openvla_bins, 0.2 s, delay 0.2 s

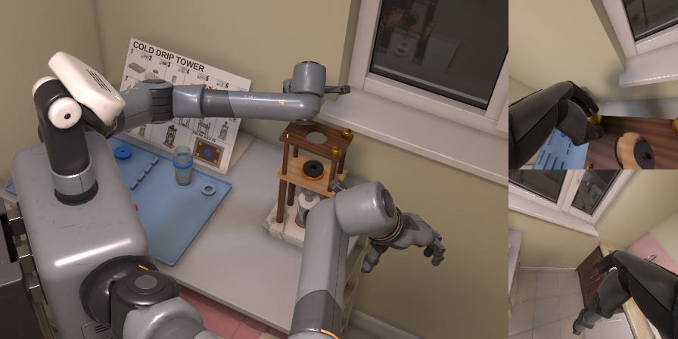R 252 153 1220, -3 69 72, 92 -27 30, 96, tips 17 -13 122, 29 106 123, 6 107 125, -18 107 121. L 114 -142 1738, -3 69 72, 16 72 -68, 27, tips 17 -25 123, 25 -69 125, 6 -69 125, -13 -40 66. Base. Camera 2315, 3 -69 -72

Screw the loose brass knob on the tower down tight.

128 128 128 128 128 128 255 128 128 128 128 128 128 128 128 128 128 128 128 128 128 128 128 128 128 72 128 128 128 128 128 128 128 128 128 128 128 128 128 128 128
